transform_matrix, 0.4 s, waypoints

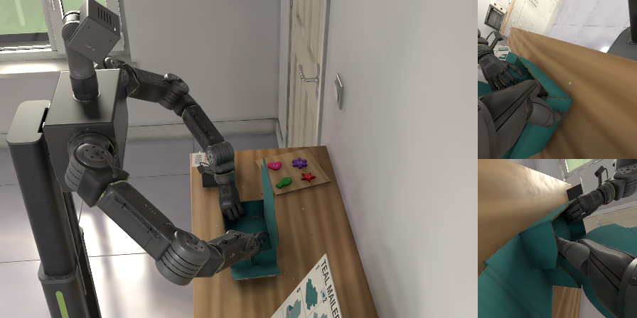R 480 -108 33, 47 3 -88, -7 100 0, 0, tips 45 78 71, 15 90 104, 2 91 105, -14 96 98, -34 91 82. L 410 107 21, 27 17 -95, 9 97 20, 3, tips 14 -37 103, 13 -53 105, 4 -52 103, -10 -49 101, -23 -50 92. Base. Camera 363 -1424 1397, 4 80 -60, 100 -6 -2
right matrix: -0.880 -0.073 0.469 0.480 -0.064 0.997 0.035 -0.108 -0.470 0.001 -0.883 0.033; gripper: 0.000; thumb: 0.045 0.078 0.071; index: 0.015 0.090 0.104; middle: 0.002 0.091 0.105; ring: -0.014 0.096 0.098; little: -0.034 0.091 0.082
left matrix: -0.958 0.094 0.273 0.410 0.144 0.975 0.171 0.107 -0.250 0.204 -0.947 0.021; gripper: 0.003; thumb: 0.014 -0.037 0.103; index: 0.013 -0.053 0.105; middle: 0.004 -0.052 0.103; ring: -0.010 -0.049 0.101; little: -0.023 -0.050 0.092
base: 0.000 0.000 0.000

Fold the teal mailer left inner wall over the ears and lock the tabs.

right matrix: -0.881 -0.073 0.468 0.480 -0.064 0.997 0.034 -0.107 -0.470 0.000 -0.883 0.033; thumb: 0.018 0.037 0.068; index: 0.014 0.041 0.106; middle: 0.005 0.036 0.063; ring: -0.008 0.034 0.056; little: -0.019 0.032 0.051
left matrix: -0.957 0.093 0.275 0.410 0.144 0.974 0.174 0.108 -0.252 0.206 -0.946 0.020; gripper: 0.000; thumb: 0.017 -0.067 0.084; index: 0.017 -0.031 0.095; middle: 0.004 -0.048 0.102; ring: -0.010 -0.047 0.100
